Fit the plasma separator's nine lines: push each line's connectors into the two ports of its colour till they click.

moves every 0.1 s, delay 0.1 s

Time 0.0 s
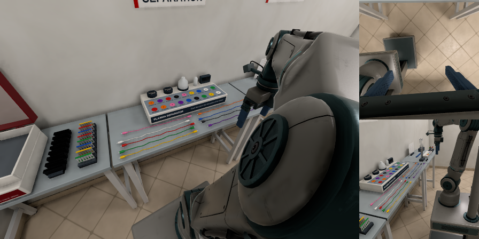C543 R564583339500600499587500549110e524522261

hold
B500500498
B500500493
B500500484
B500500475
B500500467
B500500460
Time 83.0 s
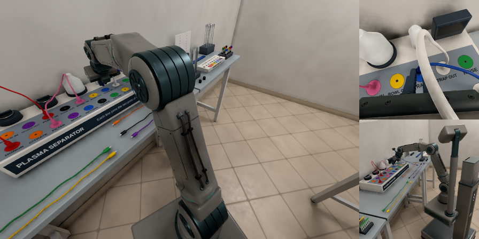C543 R408582403457577548574500567012e491528310

R501510502
R500508500
R500507499
R500507500
R501505500
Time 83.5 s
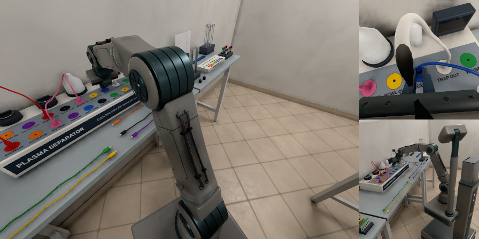C543 R408586404457577548574500567011e491529311

hold
hold
R500507501
R499511501
R499514501
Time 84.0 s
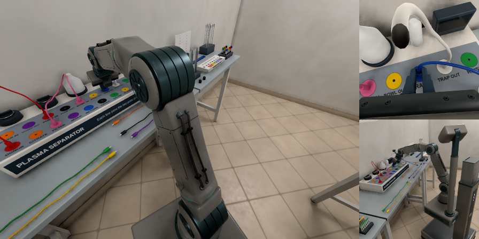C543 R408586404456576548574500567011e491529311

R499516501
hold
hold
R500506501
R500502500
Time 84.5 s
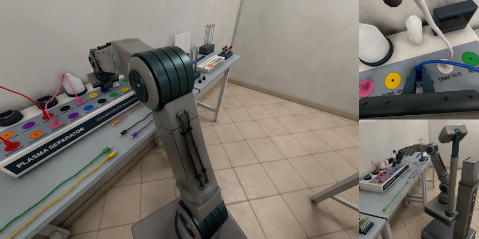C543 R408588404456576549574500567011e491529311

R501500500
R500498500
hold
hold
R500500500
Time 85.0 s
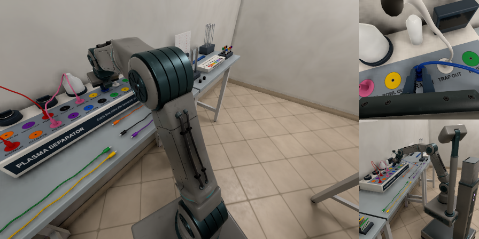C543 R408588404457577547574500567011e491529311

R500501500500500500510
hold
hold
R500501500
R503500497500500500503
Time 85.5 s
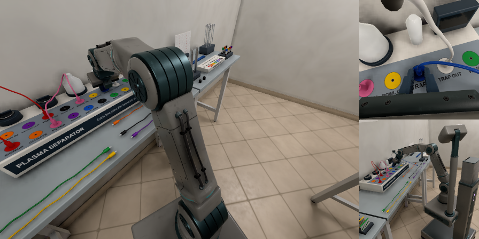C543 R408588404457577547574500567021e491529311

R514497484500498498500
R528493470499496496500
R536491461498495494500
R538493460498494492500
R540495460497491489500
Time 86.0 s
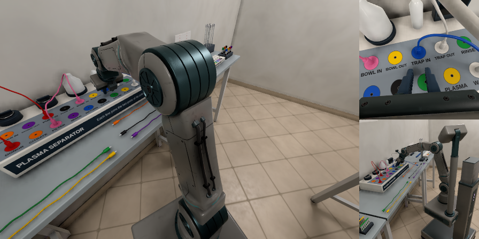C543 R421585390460581543569496572024e501523299

R543496462497489486500
R548497470496486483500
R553499480495484480500
R556502498494483479500
R555505514494483479500
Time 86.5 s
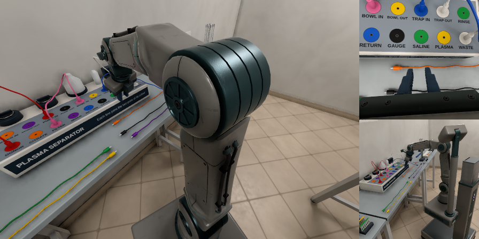C543 R445584377477593530547484587024e509521288

R553507527495483479500
R550506533495484480500
R545506538496484481500
R541507543496485481500
R535506546496485481500
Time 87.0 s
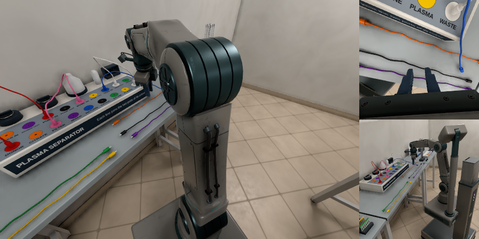C543 R470587393503598518514482597024e505524303

R530505550496485481500
R525505552496484481500
R521506553496485481500
R518509552496485482500
R516513547497485482500
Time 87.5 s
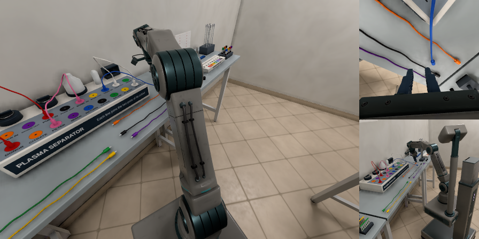C543 R483590419531594514482491598024e496536329

R512523533497486484500
R507530517498488486500
R503523505499493492500
hold
R500500500
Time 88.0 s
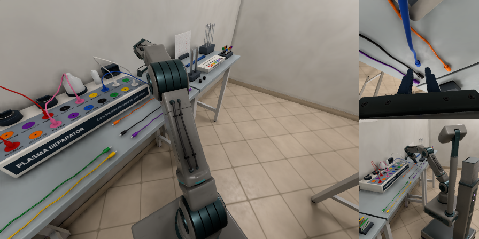C543 R487600428546587517466500594024e491543337

R499499500500500500500
R499500500
hold
R501501500500499500500
R503504499499495502500
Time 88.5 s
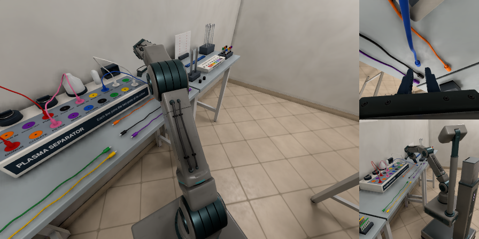C543 R487600428546587517464500593024e491543337

R506508499499492504500
R507512499499494504500
R505515501
R503517501
R503516502
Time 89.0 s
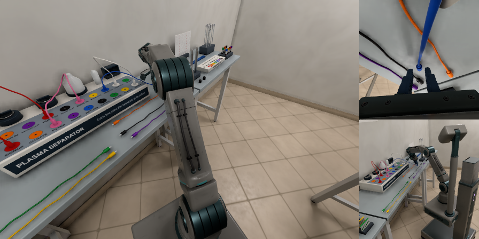C543 R489606429541589519458500591024e495541336

R502514501
R501511500
R500506499
hold
R500502500
hold
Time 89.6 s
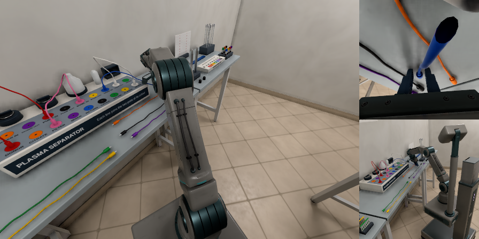C543 R489610429541589519458500591024e494542336

hold
R500501500
R500501500500500500476
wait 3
R499498500500500501500
R494484496500503506500
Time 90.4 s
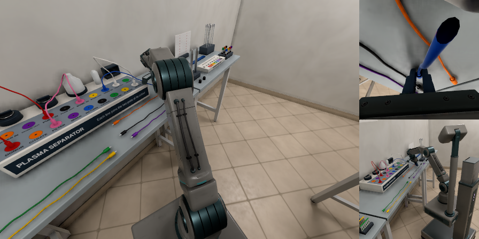C543 R489610429541589519458500591012e495542336

R488470489500507512500
R477468477500510516500
R467477468500511517500
R461484462499511516500
R459485461499511516500
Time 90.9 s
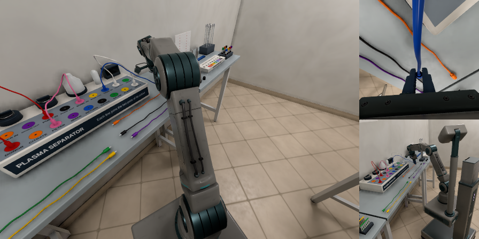C543 R477598417520597515474491596012e498535327

R459486461499511516500
R459486461500511516500
R460486461500510516500
R460486461499510516500
R460485461499510517500
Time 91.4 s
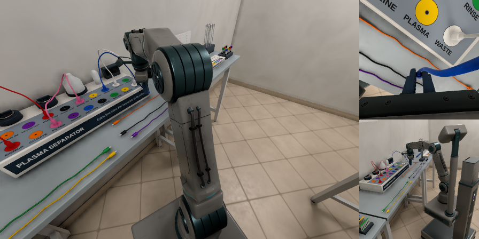C543 R456591397495599513496486599012e501527312

R460485462499511517500
R460485462500511516500
R459485462500510516500
R460485462500510516500
R461485462499510516500
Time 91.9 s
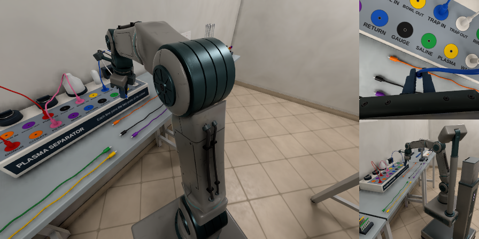C543 R433583376467593518521489597012e505522297

R460485464499510516500
R459486467500510516500
R457492478500510516500
R456500490500510515500
R457508505499508512500
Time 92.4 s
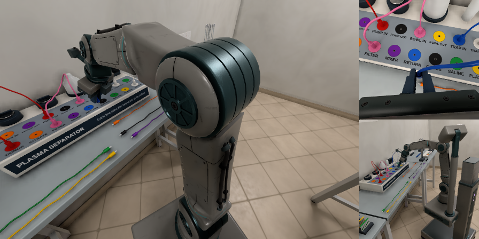C543 R413579365449582525538496592012e506521290

R463510512500506510500
R477507511
hold
hold
hold
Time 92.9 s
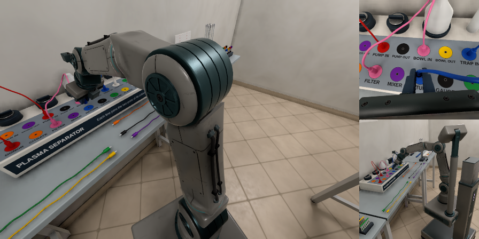C543 R403582368443577528543500590012e502522295

hold
R499505501
R499510502
R499511502
R500508501
R500507500
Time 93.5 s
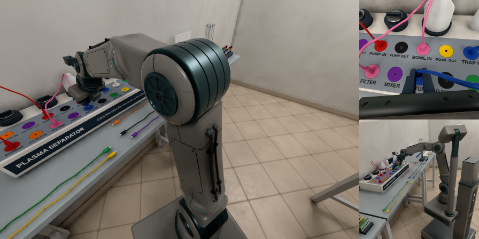C543 R403585368443577528543500590012e501523296

R500507500500501500500
R500505501
R500504501500500500500
hold
hold
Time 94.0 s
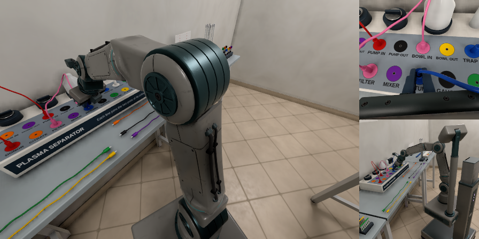C543 R403587368443577528544500590012e501523296

R499507501
R499510501
R499513501
R499515501
R499513501
